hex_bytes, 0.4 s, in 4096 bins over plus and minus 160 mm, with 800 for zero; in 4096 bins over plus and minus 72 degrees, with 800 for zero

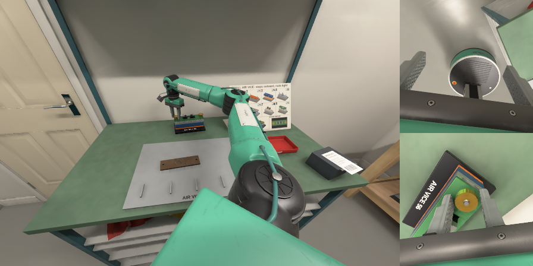R -149 409 746, 1 100 0, -86 1 51, 37. L -633 183 59, 0 100 0, 53 0 85, 110. Base. Head -58 36. Camera 509, 0 59 81, 100 0 0

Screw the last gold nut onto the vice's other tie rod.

7FF7FC8097F58042A8A8F800800800800800800000800800800800800
